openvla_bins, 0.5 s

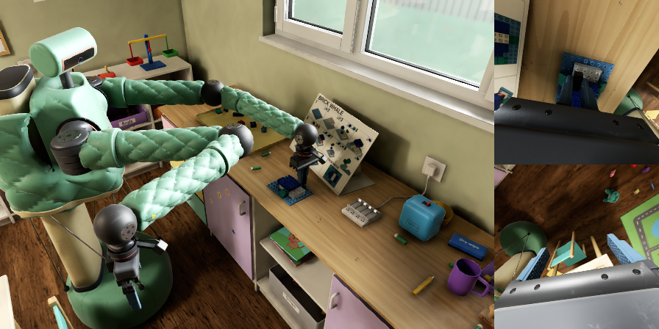R -276 298 893, 3 81 58, 24 56 -79, 110. L 227 59 1475, 3 81 58, -82 35 -46, 14. Camera 1712, -3 -81 -58

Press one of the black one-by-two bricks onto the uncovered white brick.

127 128 128 128 128 128 255 128 131 127 127 129 129 1
